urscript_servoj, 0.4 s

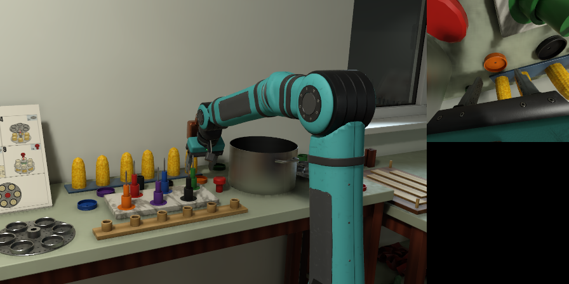R joints 6 2 106 -2 42 4, 777 -83 50, 50 -8 -86, 16 99 0, 70. Camera -492 639 505, 83 -50 -24, -51 -86 3
servoj([0.1077, 0.0422, 1.8417, -0.0378, 0.7294, 0.0734])
rq_move(94)

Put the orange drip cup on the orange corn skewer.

servoj([0.1077, 0.0556, 1.8858, -0.0405, 0.6707, 0.0769])
